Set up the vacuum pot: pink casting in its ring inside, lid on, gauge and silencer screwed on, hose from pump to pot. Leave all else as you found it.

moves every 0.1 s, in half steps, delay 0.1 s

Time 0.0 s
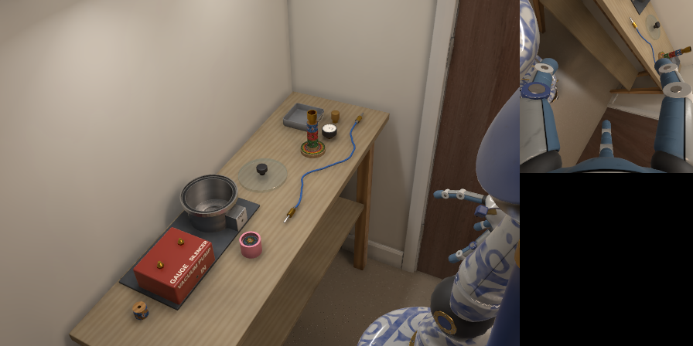C540 R592724457436568536530479593142t500418647i571541647m429541647e596628385

hold
R500494500
R500482500e500484500
R500468500e502466500
R500454500e498454500
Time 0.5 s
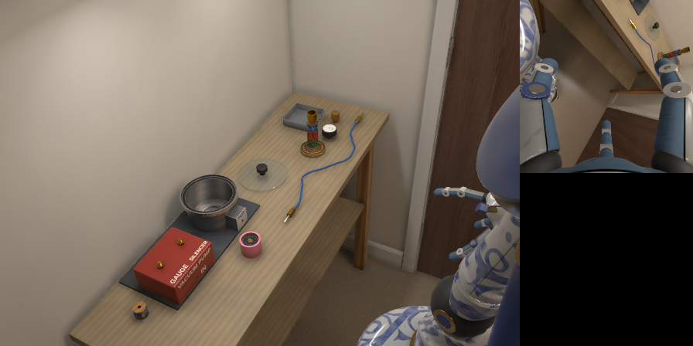C540 R592722458436568536530479593142t500418647i571541647m429541647e595627385

R498446500e492454497
R498448500e492454497
R500452500e498456500
R500456500e500456500
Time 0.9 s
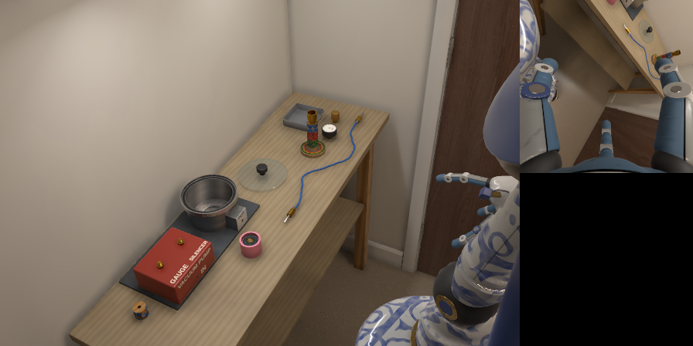C540 R592711457437568536530479593142t500418647i571541647m429541647e594618385

R500456500e500456500
R500458500e502458500
R500464500e506458503
R500478500e512466503
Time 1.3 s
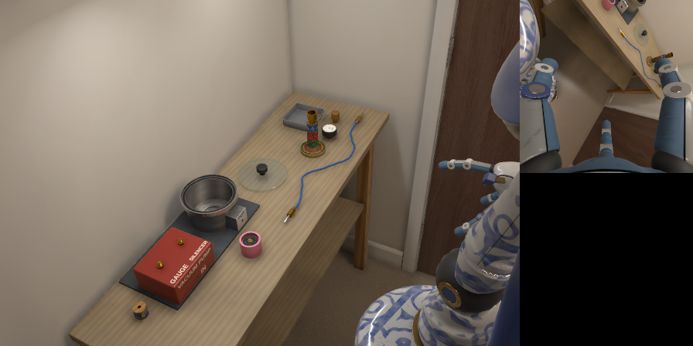C540 R592702458436568536530479593142t500418647i571541647m429541647e594609385

hold
hold
hold
hold
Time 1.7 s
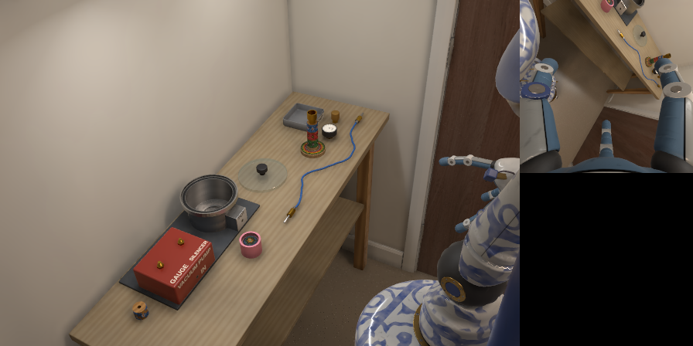C540 R592701457436568536530479593142t500418647i571541647m429541647e596605385

hold
B501498501
B506493504
B512484509
B520474514
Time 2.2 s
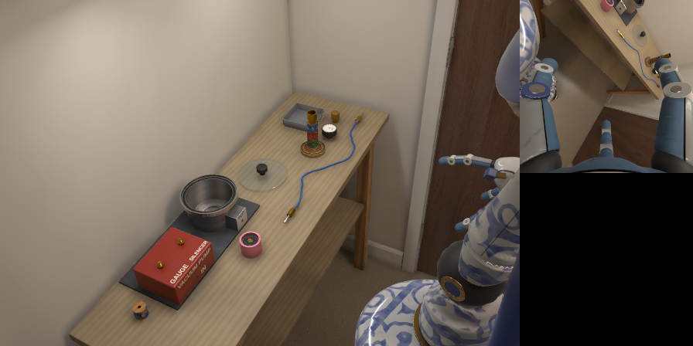C540 R592701458436568536530479593142t500418647i571541647m429541647e596605386

B526466519
B532459523
B536454527
B540449529
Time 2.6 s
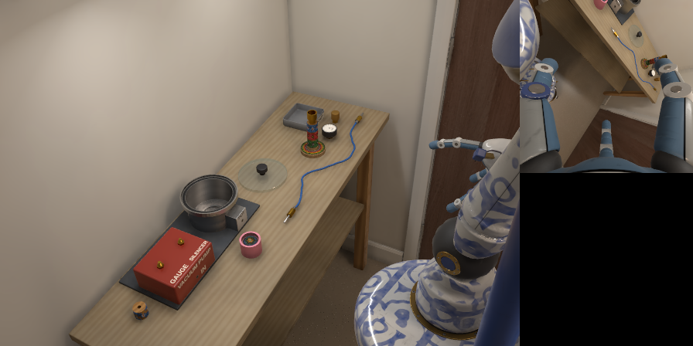C540 R590701475435568533525479594142t500418647i571541647m429541647e598605403

B543447531
B544446531
B543446531
B540448530
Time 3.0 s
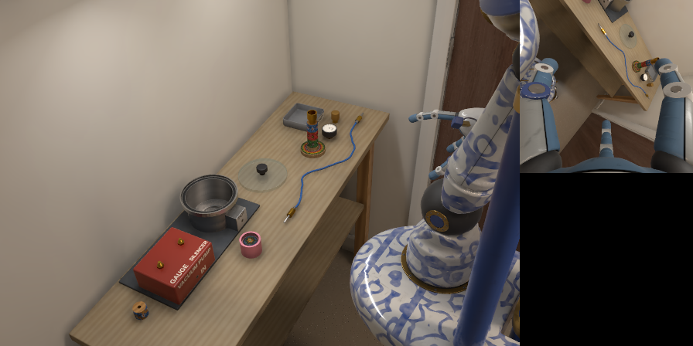C540 R585701503432568527517479596142t500418647i571541647m429541647e598605432

B537452528
B533458524
B529464520
B522472516
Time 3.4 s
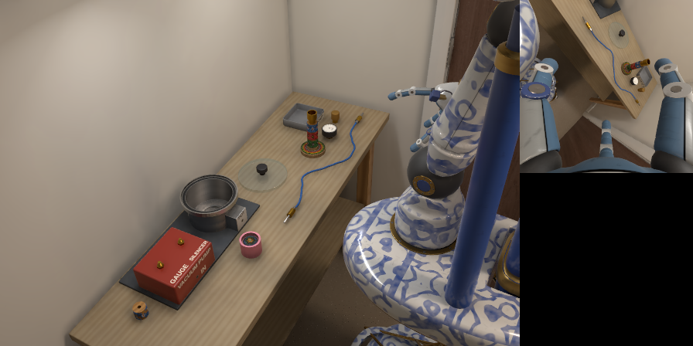C540 R578701528430568521509479597142t500418647i571541647m429541647e597605458

B515480511
B508490506
hold
hold
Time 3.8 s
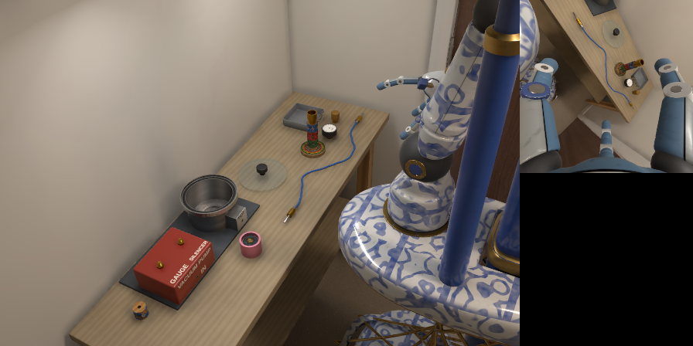C540 R574701539429568519505479598142t500418647i571541647m429541647e596605470

hold
hold
hold
hold
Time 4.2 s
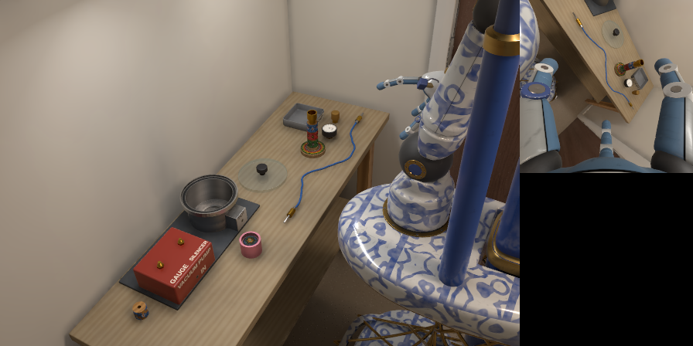C540 R574701539429568519505479598142t500418647i571541647m429541647e596605470

hold
R494502501498500498500
R482504502492498495500e498498504
R464508502487494491500e497498508
R447512503483492486500e493498511
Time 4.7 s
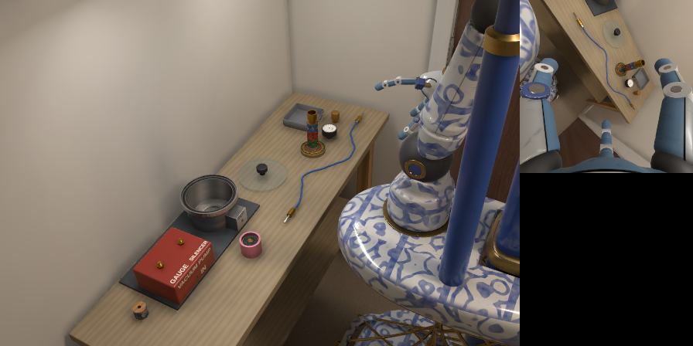C540 R573701539430570517505481598142t500418647i571541647m429541647e595604470

R432516501480490480500e486496515
R416518499481492474500e484496516
R402518494483492468500e482496516
R389516487489494467500e478496514
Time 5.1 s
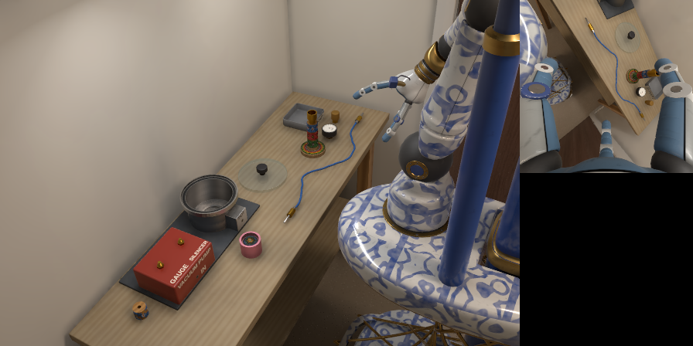C540 R559705539440580503497494600142t500418647i571541647m429541647e593604473

R377512479497494468500e477496512
R369508466505496472500e475496509
R360504452510496479500e475496506
R356502433515496487500e478498502
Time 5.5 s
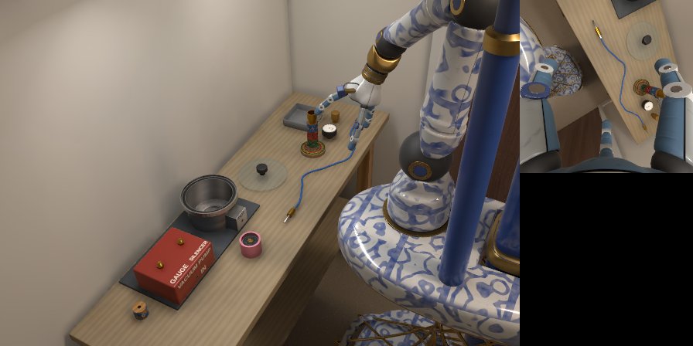C540 R536708535462592498492499600142t500418647i571541647m429541647e587603476

R358498413517494496500e480498498
R366494396516492504500e482498494
R379490383513492511500e487498493
R398490375506490517500
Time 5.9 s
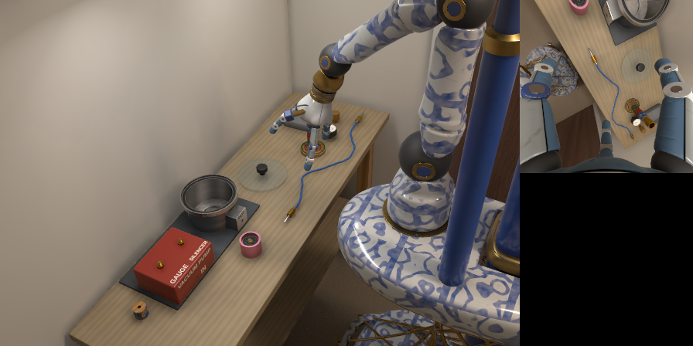C540 R507708519468594507488488599142t500418647i571541647m429541647e581602476

R418490377502490518500
R439492387498490516500
R457494405497492514500
R475496431495492510500
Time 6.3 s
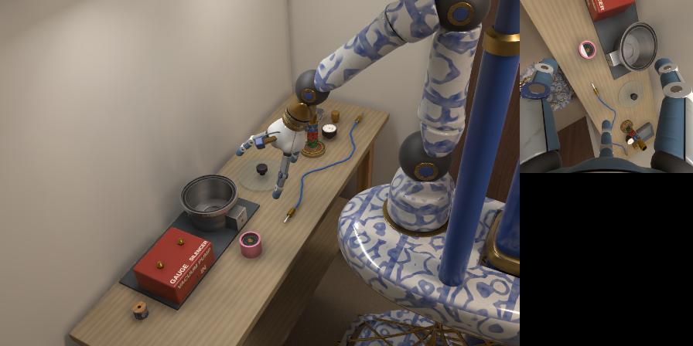C540 R488706495458590509483483597142t500418647i571541647m429541647e579602474

R488498463497494506500
hold
R500500498
hold
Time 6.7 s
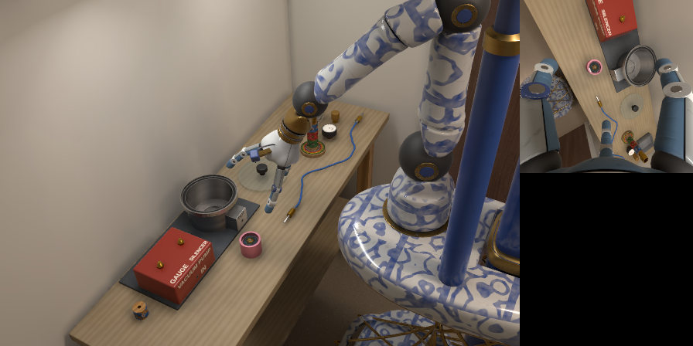C540 R485706485454588506481483597142t500418647i571541647m429541647e579602473

hold
R496518502498500498500t500504500i497498500m503498500
R490540501499500494500t500509500i492495500m508495500
R480564502498500482500t500512500i490494500m510494500
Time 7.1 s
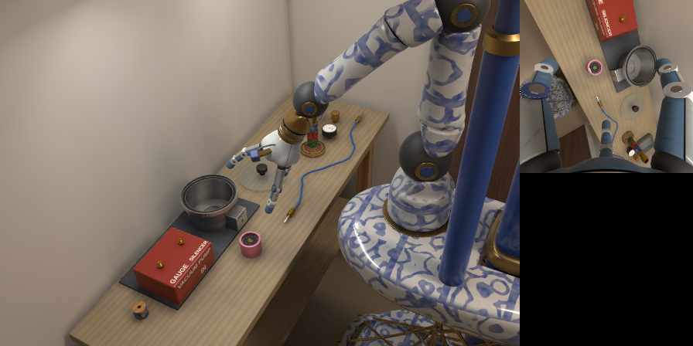C540 R485707485454589505480484597142t500419647i570540647m430540647e577602474

R476580504495500467500t500510500i491495500m509495500
R469590505494500459500t500507500i491495500m509495500
R465594505494500457500t500505500i491495500m509495500
R462590502496500459500t500505500i491495500m509495500
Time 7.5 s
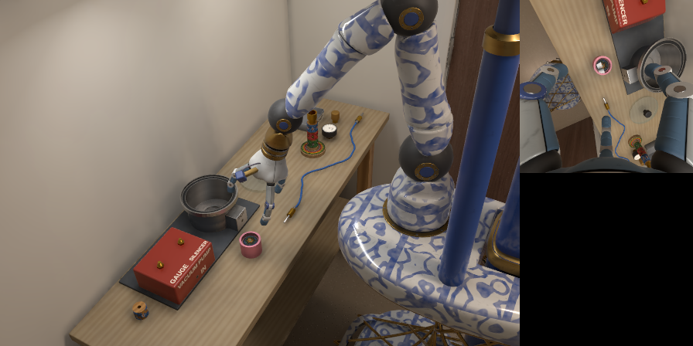C540 R480723486473596503478491597118t500433647i558533647m442533647e554604477

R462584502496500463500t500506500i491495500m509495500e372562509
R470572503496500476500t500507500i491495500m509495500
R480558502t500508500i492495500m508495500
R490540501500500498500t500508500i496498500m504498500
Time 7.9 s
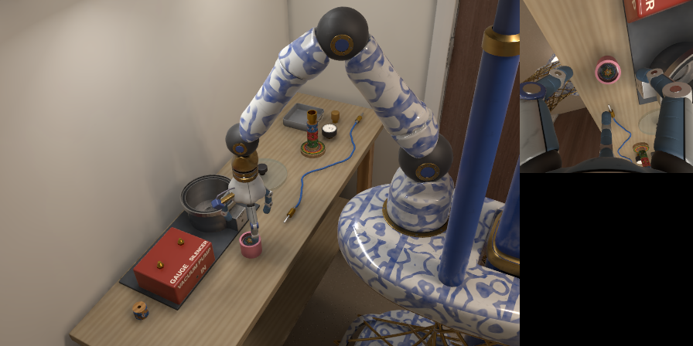C540 R474739486497600500477499597099t500439647i548528647m452528647e527616480

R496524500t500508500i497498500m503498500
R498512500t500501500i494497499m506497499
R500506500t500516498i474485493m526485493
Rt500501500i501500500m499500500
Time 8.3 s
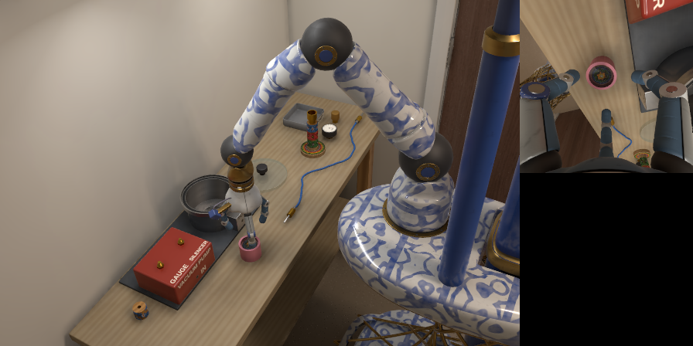C540 R472747486500600500477500597082t500448647i541524647m459524647e522620481

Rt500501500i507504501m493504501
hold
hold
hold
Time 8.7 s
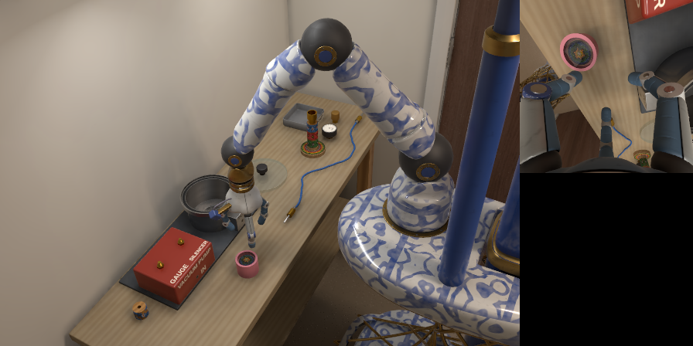C540 R472747486500600500477500597077t500452647i540523647m460523647e522620481

hold
R499494488500494500500
R499488472500484500500
R497488451500468500500
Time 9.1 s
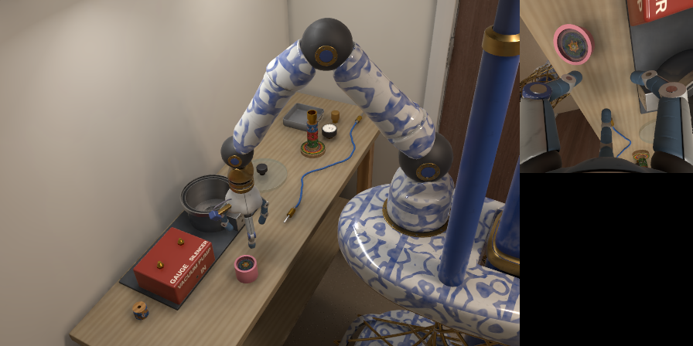C540 R472746485500600500474500597079t500452647i541524647m459524647e522620480

R496494441500454500500
R496502445500454500500
R499508456500462500500
R499512472500476500500
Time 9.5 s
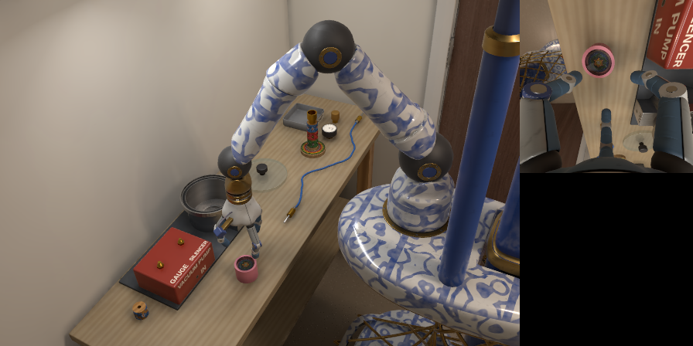C540 R471746474500600500447500585079t500452647i541524647m459524647e522619477

R499516488500488500500
R498512498
R500506500
R500502500500500500500
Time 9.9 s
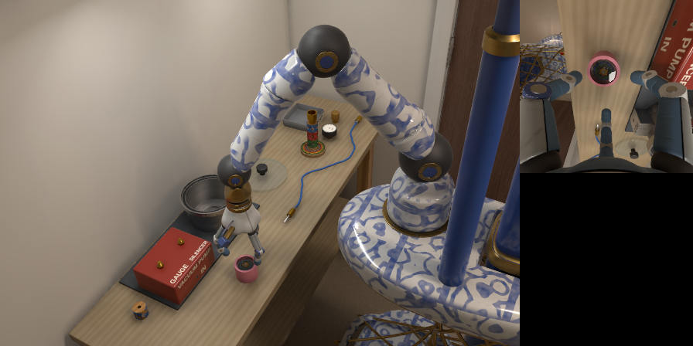C540 R471748471500600500440500580079t500452647i541524647m459524647e520621476

hold
hold
hold
R499508490t500505500i496498500m504498500
R498518478
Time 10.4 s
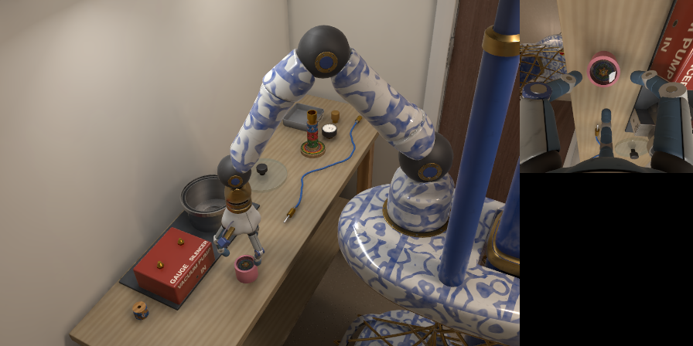C540 R471749471500600500440500580079t500452647i541524647m459524647e520621476

R498528476t500505500i496498500m504498500
R498530482498498500500t500511498i486492497m514492497
R499526492t500501500i498499500m502499500
R500518496500500500500
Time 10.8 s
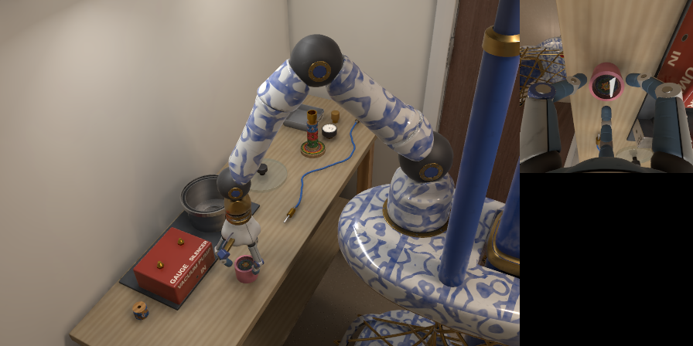C540 R470754467500600499440501580059t500462646i532519645m468519645e516624474

Ri505503501
R500502500
hold
R500500500
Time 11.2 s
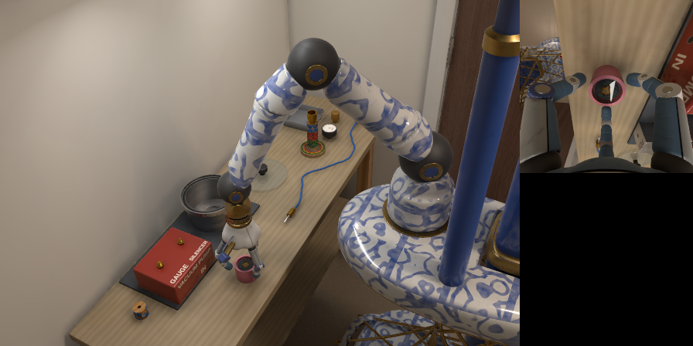C540 R470756466500600500440500580067t500458647i536521646m464521647e515626473

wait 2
Rt500503500i498499500m502499500
Rt500505500i496498500m504497500
Rt500505500
Rt500506500i496498500m504498500
Rt500506500i496497500m504498500
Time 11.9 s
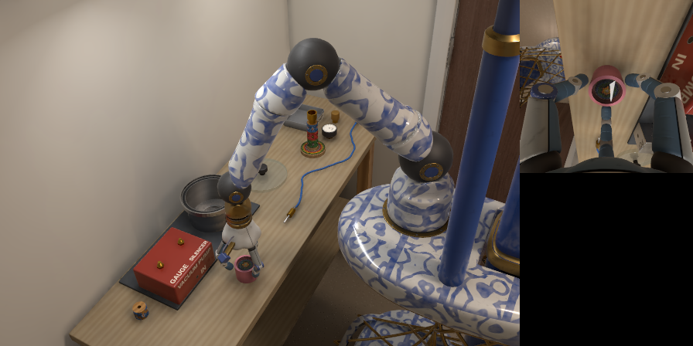C540 R470756466500600500440500580060t500462647i533519646m467519647e515626473

Rt500506500i496497500m504498500
Rt500501500i500499500m504498500
Rt500502499i499499500m501500500
Rt500507498i492495498m507496498
Rt500513496i485492495m513492495
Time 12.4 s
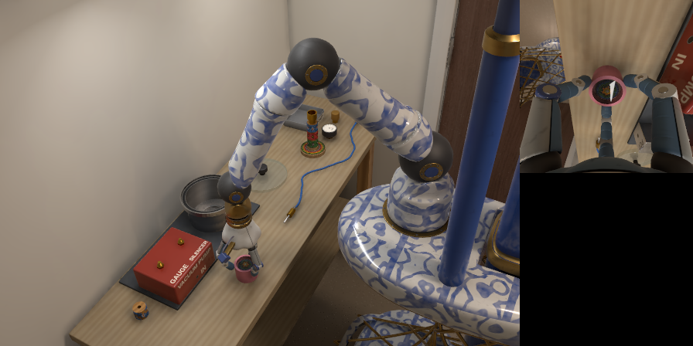C540 R470756466500600500440500580053t500467647i532518647m471517647e515626473

R500496502t500515495i482489493m517490493
R497478508
R492458515
R485434531500504500500m516491494
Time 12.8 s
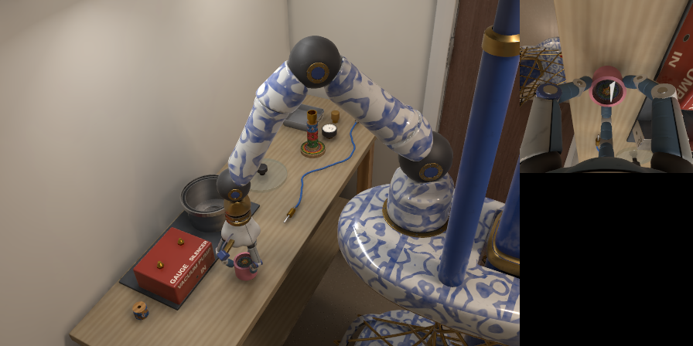C540 R470753467500600500440500580050t500468646i530518646m472516646e516625474

R477418544500508500500
R472410555500514500500
R469412565500520500500
R464422575500522500500
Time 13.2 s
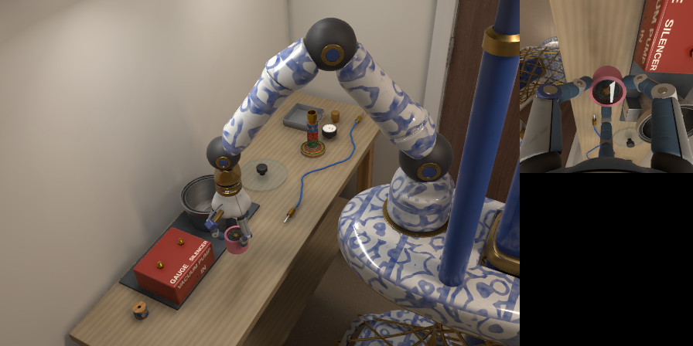C540 R465737477500600500446500584050t500468646i530518646m472516646e523618478

R459436582500522500500
R455458590500520500500
R452480596500520500500
R449496601500522500500
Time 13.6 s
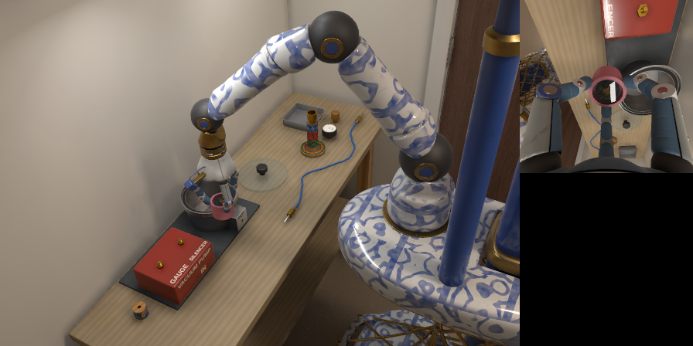C540 R457725494500600499459500591050t500468646i530518646m472516646e525618483

R452508600502520500500
R456524592502516500500
R462540577502510500500
R475554552
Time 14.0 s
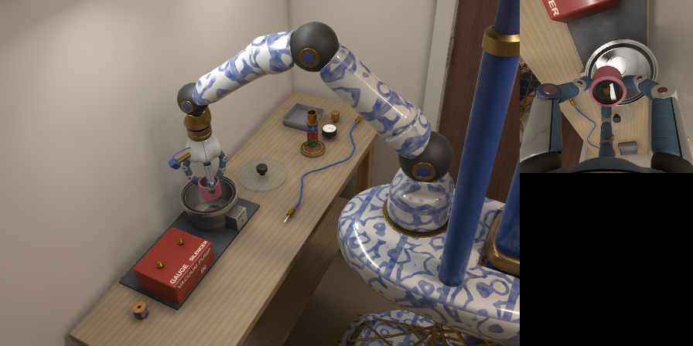C540 R448727512501600500471501596050t500468646i530518646m472516646e517626491

R485560529
R495548510
R498532504
R500516500500500502500
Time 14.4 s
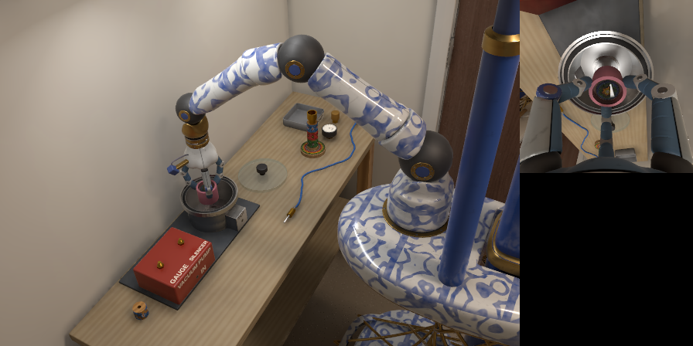C540 R444739520501600500473500596050t500468646i530518646m472516646e510635496

R500508500
hold
hold
hold
R502512498
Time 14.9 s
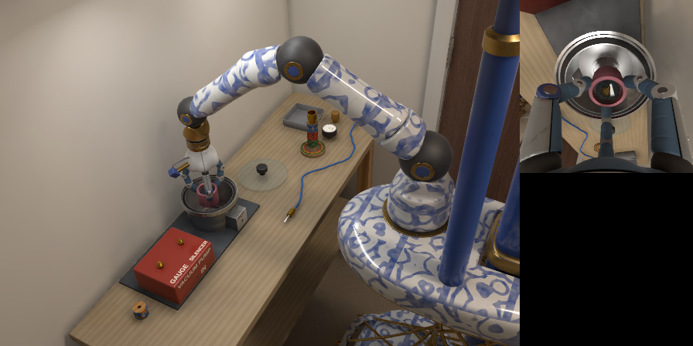C540 R444741520500600500473500596050t500468646i530518646m472516646e510636496

R504526498
R504536498
R504536498
R502534498
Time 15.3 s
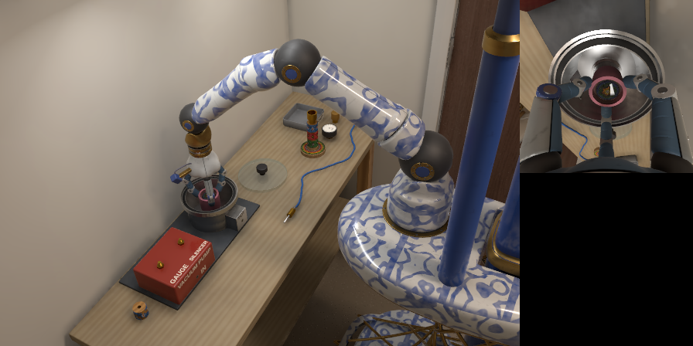C540 R445746519500600500473500596050t500468646i530518646m472516646e508637497

R500530498
R500526500
R500520500
R500514500
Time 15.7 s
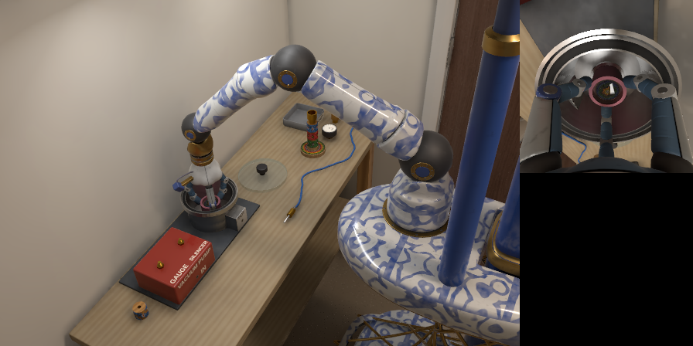C540 R445753519500600500473500596050t500468646i530518646m472516646e506641497

R502510500
R500506500
hold
hold
R500500500
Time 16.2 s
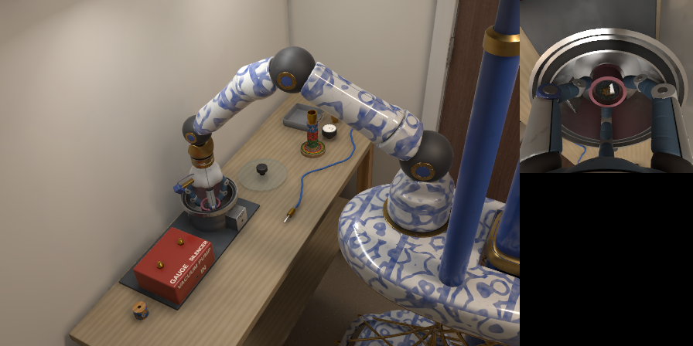C540 R445754519500600500473500596050t500469646i530518646m472516646e506642498

hold
hold
hold
R500500500
hold
hold
hold
Ri484488494m517492494
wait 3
